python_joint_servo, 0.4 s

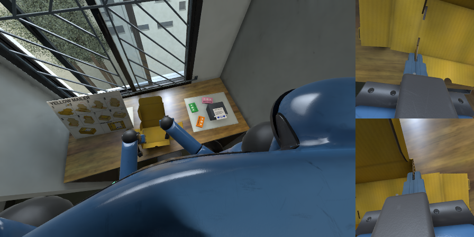R joints -30 -4 101 -17 -75 39, 466 -62 62, 46 -6 -89, -12 -99 1, 3. L joints -15 -14 113 -2 -90 8, 380 144 59, 18 -1 -98, -12 -99 -1, 3. Torso joints 710. Base. Camera 88 -20 865, 43 -14 -89, -31 -95 0
right.servo_j([-0.532, -0.072, 1.761, -0.299, -1.315, 0.674])
right.gripper.move(0.003)
left.servo_j([-0.258, -0.236, 1.972, -0.034, -1.564, 0.135])
left.gripper.move(0.003)
torso.move(0.710)
base.move(0.000, 0.000, 0.000)

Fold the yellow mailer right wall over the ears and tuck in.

right.servo_j([-0.620, -0.166, 1.763, -0.394, -1.177, 0.794])
left.servo_j([-0.246, -0.174, 1.879, -0.028, -1.504, 0.144])
torso.move(0.709)
